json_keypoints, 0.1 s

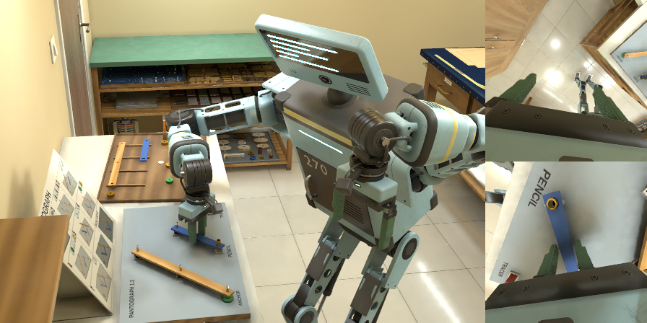R 459 -157 47, 1 -3 -100, 95 32 0, 33. L 452 418 389, 0 0 -100, 0 -100 0, 110. Base. Camera 1245 1063 1067, -54 -70 -47, -79 61 1
{"right": {"points": [457.1, -154.0, 166.8, 433.7, -165.9, 46.7, 483.7, -148.8, 46.9]}, "left": {"points": [452.1, 418.1, 508.8, 452.3, 353.1, 388.8, 452.1, 483.1, 388.8]}, "base": [0.0, 0.0, 0.000]}

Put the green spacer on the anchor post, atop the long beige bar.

{"right": {"points": [456.7, -154.9, 178.8, 433.3, -166.9, 58.7, 483.4, -149.7, 58.9]}, "left": {"points": [452.1, 418.1, 508.8, 452.4, 353.1, 388.8, 452.2, 483.1, 388.8]}}
